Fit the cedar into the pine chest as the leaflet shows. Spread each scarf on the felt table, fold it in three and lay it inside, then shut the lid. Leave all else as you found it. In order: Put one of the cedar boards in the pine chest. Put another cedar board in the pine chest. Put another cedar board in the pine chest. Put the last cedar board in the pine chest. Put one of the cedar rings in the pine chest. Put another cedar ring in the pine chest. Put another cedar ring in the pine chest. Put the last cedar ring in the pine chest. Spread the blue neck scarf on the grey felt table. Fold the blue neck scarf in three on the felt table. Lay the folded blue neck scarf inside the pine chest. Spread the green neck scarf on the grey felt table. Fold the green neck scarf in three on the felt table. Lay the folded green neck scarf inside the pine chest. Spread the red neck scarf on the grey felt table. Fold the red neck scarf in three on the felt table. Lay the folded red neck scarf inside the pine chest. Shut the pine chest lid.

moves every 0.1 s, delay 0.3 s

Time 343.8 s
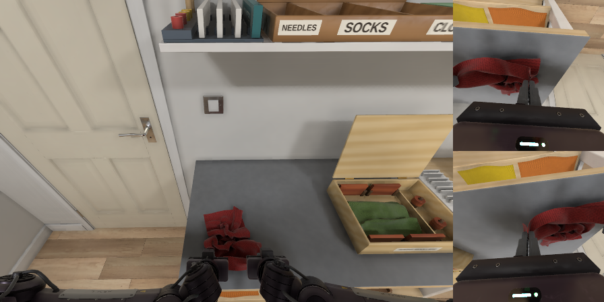C542 R528671307501584554400500501003e612601255 L488671306501584554400500501002e402609263 E500542

hold
hold
hold
hold
hold
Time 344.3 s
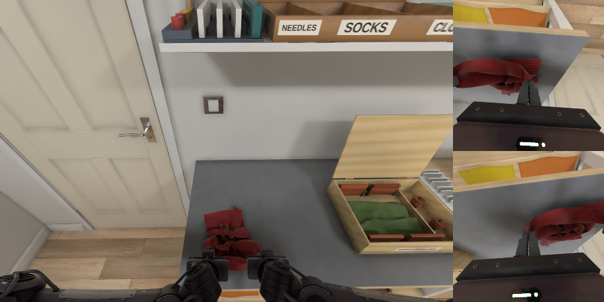C542 R528671307501584554400500501003e612601255 L488671306501584554400500501002e402609263 E500542

hold
hold
hold
hold
hold
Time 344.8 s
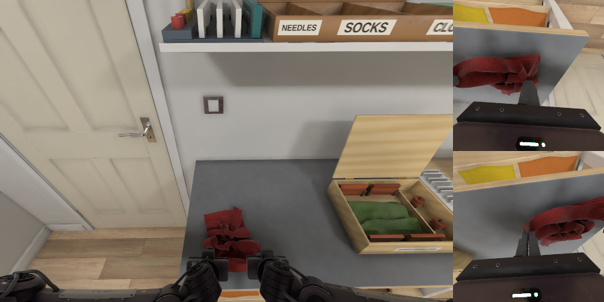C542 R528671307501584554400500501003e612601255 L488671306501584554400500501000e402609263 E500542

hold
hold
hold
hold
hold
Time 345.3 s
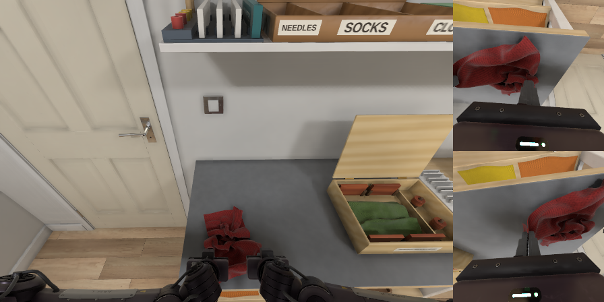C542 R528671307501584554400500501003e612601255 L488671306501584554400500501000e402609263 E500542

hold
hold
R499495502501500500500 L500496503501500500500
R499495503 L500495504
R500498501
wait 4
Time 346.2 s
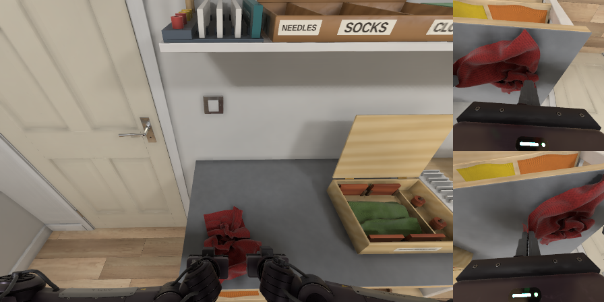C542 R528670308500584555400500501003e612601255 L488670307501584555400500501000e402609263 E500542

hold
L502502494499500500516
L504505490497500500532
L506508486496500500500
L506511484496500500540
L506514484496500500500
L506516486496500500500
L505516490496500500500
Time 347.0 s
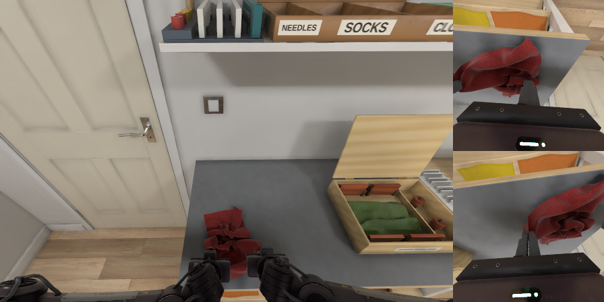C542 R528670308500584555400500501003e612601255 L490672303501586551400500501000e404612261 E500542

L502516494
L501515496499500500500
L500514498
L500511499
L500508499
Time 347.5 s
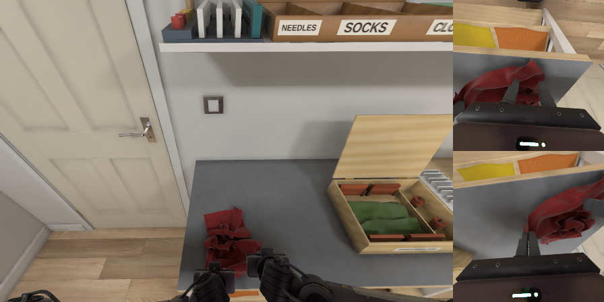C542 R528670308500584555400500501003e612601255 L492680298501589546400500501040e406616256 E500542

L500506499
L500504499
L499503499
L498503499
hold
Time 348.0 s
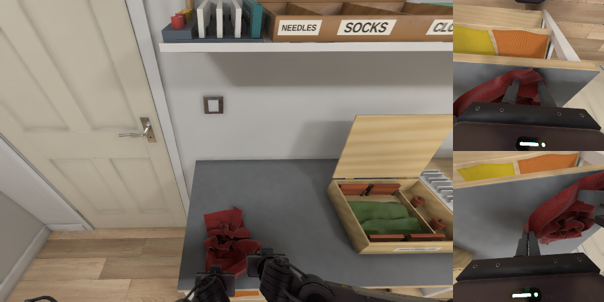C542 R528670308500584555400500501003e612601255 L492686298501589546400500501040e408618254 E500542

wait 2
L498503499500500501493
hold
L498502499
L498502499499500501504
L498502500499500501510
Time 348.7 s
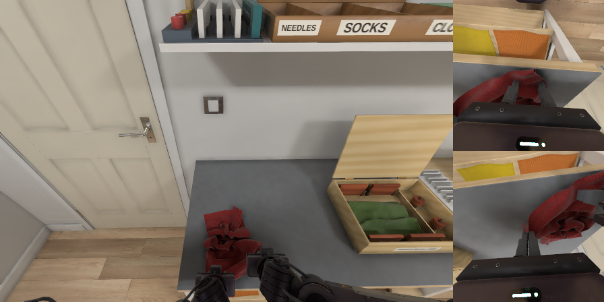C542 R528670308500584555400500501003e612601255 L493687298501589546400501501040e408618254 E500542

hold
hold
hold
L498502499500500500490
L498502499500500500490
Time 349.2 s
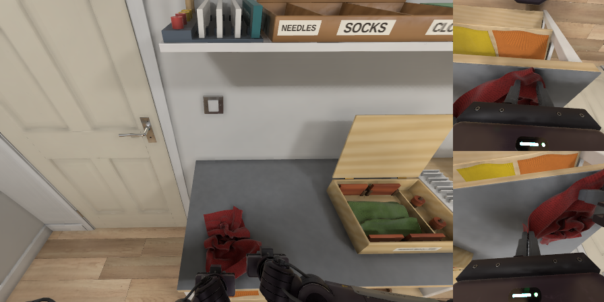C542 R528670308500584555400500501003e612601255 L492687298501589545400500501036e408618254 E500542

L498502499500500501490
hold
R499500499 L500502499500500500494
hold
hold
hold
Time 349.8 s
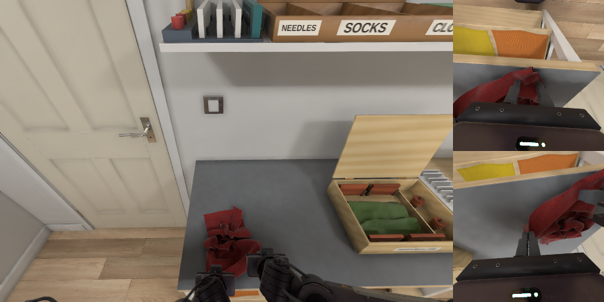C542 R528670308500584555400500501003e612601255 L492687298500589546400500501035e408618254 E500542

hold
L499502499500500500494
hold
hold
hold
L499502499500500500495
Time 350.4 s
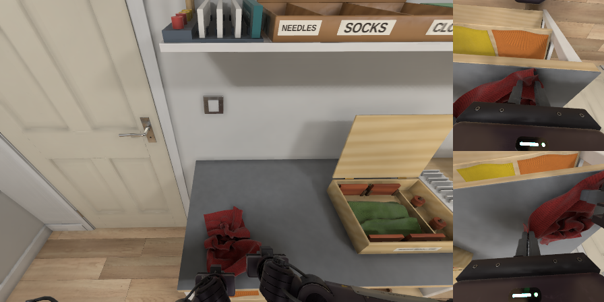C542 R528670308500584555400500501003e612601255 L492687298500589546400500501024e408618254 E500542

hold
hold
hold
L499502498500500500494
hold
hold
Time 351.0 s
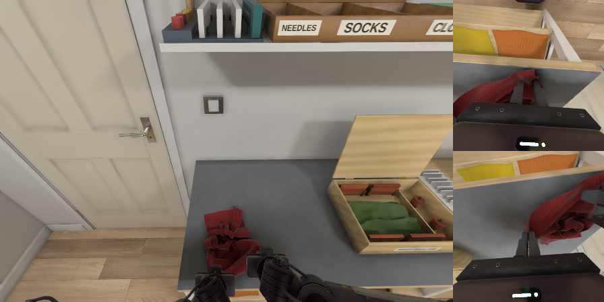C542 R528670308500584555400500501003e612601255 L492687298500589546400500501019e408618254 E500542

hold
L499502499499500500496
hold
L499502498500500501500
hold
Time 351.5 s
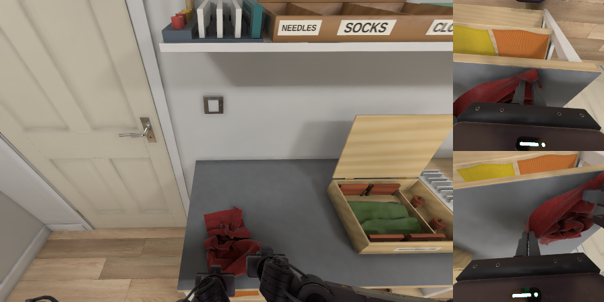C542 R528670308500584555400500501003e612601255 L492687298501589546400501501011e408618254 E500542

hold
hold
L498502498499501500496
hold
L498502498500500501500
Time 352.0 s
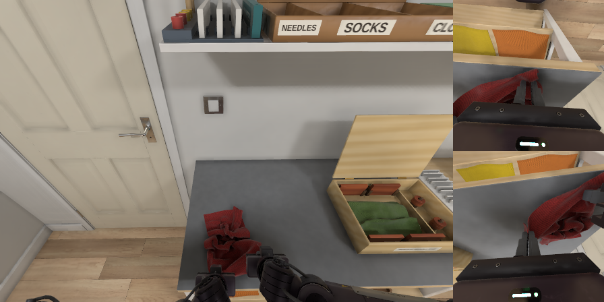C542 R528670308500584555400500501003e612601255 L493687298501589546400500501011e408618254 E500542

L498502498500500501504
L498502499500500501505
hold
hold
L497502498499500501490
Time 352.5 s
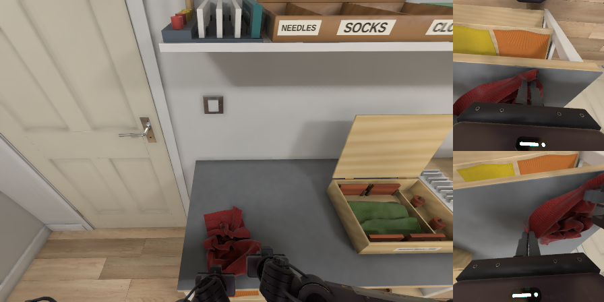C542 R528670308500584555400500501003e612601255 L493687298502589546400501502005e408618254 E500542

hold
hold
L497503498
hold
hold
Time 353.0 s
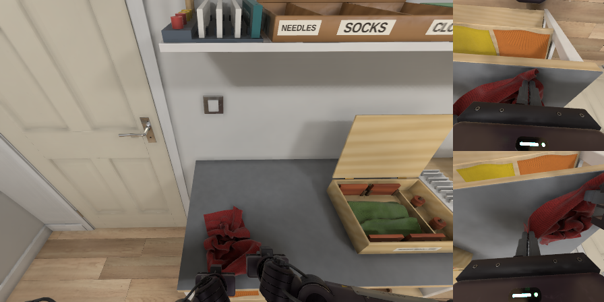C542 R528670308500584555400500501003e612601255 L493687298502589546400501502003e408618254 E500542

hold
L497500499
R500498500 L497497499500500501500
R500496501 L497492501
R500495502501501500500 L497488502501499501500
R499494504502501499500 L497486505503499501500
R499493505502500499500 L498484509504500500500
R499493506502500500500 L497483513504500500500
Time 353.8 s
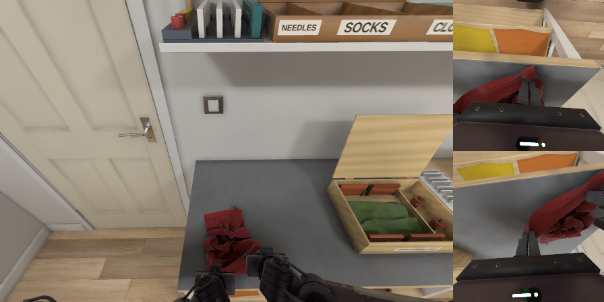C542 R528669308500584555400500501003e612601254 L492684298501589546400500502003e407617254 E500542

R499492505502500500500 L496482513504500500500
R499491506502500500500 L496482513504500500500
R499490508502500500500 L497482514504500500500
R499488510503500500500 L497483514505500500500
R499486513503500500500 L497483515505500500500
